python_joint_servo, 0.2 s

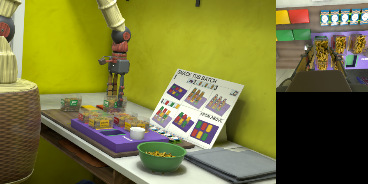R joints -2 16 35 95 0 33 1, 564 22 914, 0 0 -100, 1 -100 0, 52. Torso joints 262. Base. Camera -464 -1613 1314, 56 81 -18, 83 -56 9
arm.servo_j([-0.039, 0.287, 0.611, 1.654, 0.003, 0.583, 0.025])
arm.gripper.move(0.052)
torso.move(0.262)
base.move(0.000, 0.000, 0.000)

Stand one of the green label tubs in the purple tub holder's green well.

arm.servo_j([-0.043, 0.309, 0.622, 1.642, 0.003, 0.562, 0.029])
arm.gripper.move(0.041)
